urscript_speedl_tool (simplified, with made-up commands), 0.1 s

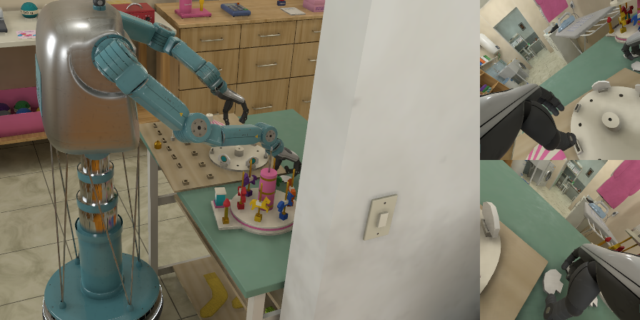R 238 1069 1764, 1 100 0, 94 -1 34, 37, tips 16 11 113, 15 83 114, 6 43 74. L 49 964 1978, 6 99 -8, -87 1 -50, 48, tips 15 -15 124, 22 -78 125, 4 -78 125. Base. Camera 1084, 4 50 87, 100 -7 0

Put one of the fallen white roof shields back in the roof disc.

right: speedl(in_tool([-0.002, -0.001, 0.017, 0.00, 0.00, 0.00]), a=5)
right: rq_move(158)
right: set_thumb([0.000, 0.000, 0.000])
right: set_index([0.000, 0.000, 0.000])
right: set_middle([0.000, 0.000, 0.000])
left: speedl(in_tool([0.000, 0.000, 0.000, 0.00, 0.00, 0.00]), a=5)
left: rq_move(126)
left: set_thumb([0.000, 0.000, 0.000])
left: set_index([0.000, 0.000, 0.000])
left: set_middle([0.000, 0.000, 0.000])
set_base([0.000, 0.000, 0.00])
